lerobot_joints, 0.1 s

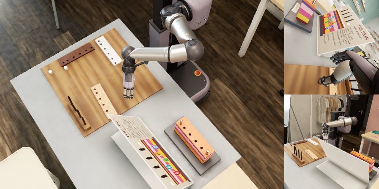R joints 110 12 -90 128 114 -82 -107, 210 -510 131, -1 -1 -100, 77 -64 0, 64, tips 13 1 105, 18 77 105, 3 78 105, -10 78 102. Torso joints 736. Base. Camera 865 -874 1576, -37 24 -90, 58 81 -2
{"j1.pos": 110.0, "j2.pos": 12.0, "j3.pos": -89.6, "j4.pos": 128.0, "j5.pos": 114.1, "j6.pos": -82.1, "j7.pos": -106.6, "grip.pos": 79, "thumb_x.pos": 12.8, "thumb_y.pos": 1.1, "thumb_z.pos": 104.7, "index_x.pos": 17.8, "index_y.pos": 77.3, "index_z.pos": 105.5, "middle_x.pos": 3.0, "middle_y.pos": 77.8, "middle_z.pos": 105.4, "ring_x.pos": -10.3, "ring_y.pos": 77.9, "ring_z.pos": 102.0, "t1.pos": 735.8, "forward.pos": 0.0, "left.pos": 0.0, "turn_left.pos": 0.0}

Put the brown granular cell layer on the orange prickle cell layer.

{"j1.pos": 111.1, "j2.pos": 28.2, "j3.pos": -92.2, "j4.pos": 122.7, "j5.pos": 110.6, "j6.pos": -92.1, "j7.pos": -122.5, "grip.pos": 79, "thumb_x.pos": 12.8, "thumb_y.pos": 1.3, "thumb_z.pos": 104.7, "index_x.pos": 17.7, "index_y.pos": 77.3, "index_z.pos": 105.5, "middle_x.pos": 3.1, "middle_y.pos": 78.8, "middle_z.pos": 105.3, "ring_x.pos": -10.3, "ring_y.pos": 77.6, "ring_z.pos": 101.9, "t1.pos": 736.0, "forward.pos": 0.0, "left.pos": 0.0, "turn_left.pos": 0.0}
